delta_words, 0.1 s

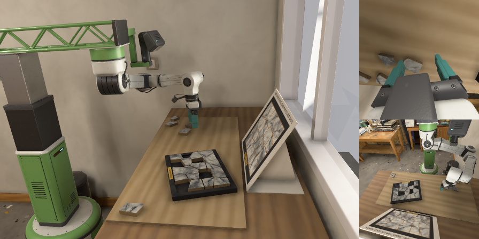R 33 529 1360, 0 100 0, 17 0 -99, 81. Base. Camera 605, -3 35 94, 100 7 0

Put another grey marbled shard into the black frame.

R left 10 down 5 away 58 ccw 3 B500500500
